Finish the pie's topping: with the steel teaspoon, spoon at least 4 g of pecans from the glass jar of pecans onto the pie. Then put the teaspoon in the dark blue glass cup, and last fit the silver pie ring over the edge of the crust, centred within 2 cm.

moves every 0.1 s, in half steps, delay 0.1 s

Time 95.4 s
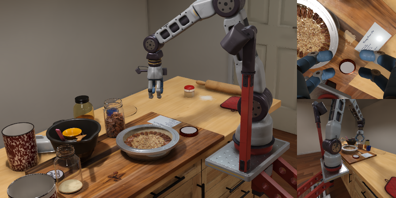C521 R503668688500600500513500599044t518470631i518530630m482530631r482470631e578559653

done
